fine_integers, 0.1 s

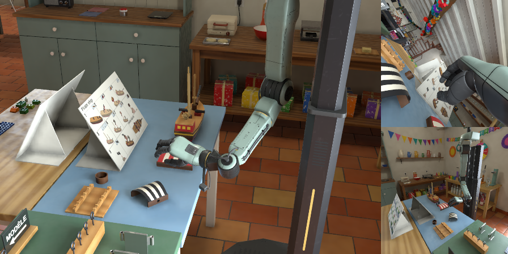R 424 166 124, 75 -38 -55, 64 17 75, 24, tips 20 34 149, 30 78 150, 8 78 150, -13 49 79. Base. Camera -81 1479 963, 26 -85 -45, -95 -30 1
42430,16647,12399,15427,15280,3747,2450,1980,3432,14897,3044,7792,15040,788,7791,14985,-1339,4860,7930,0,0,0

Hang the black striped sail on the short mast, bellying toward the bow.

39556,19472,9170,15333,16292,6474,2439,1972,3446,14897,3048,7874,15041,791,7728,15052,-1341,4858,7939,0,2,0
